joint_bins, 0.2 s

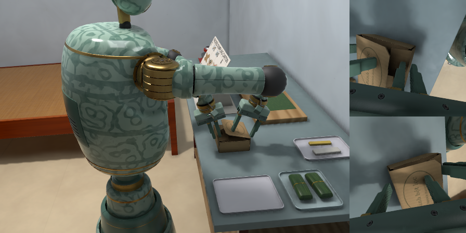R joints 91 27 -111 81 -93 85 -41, 452 -125 870, -35 17 -92, -83 41 38, 70. L joints 73 4 -97 105 81 -102 19, 358 -78 864, 24 -12 -96, -86 43 -27, 11. Torso joints 339. Base. Camera -337 -1071 1575, 41 79 -46, 87 -49 -6

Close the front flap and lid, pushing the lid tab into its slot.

126 128 128 127 127 126 128 161 128 129 127 130 128 127 130 24 128 128 128 128
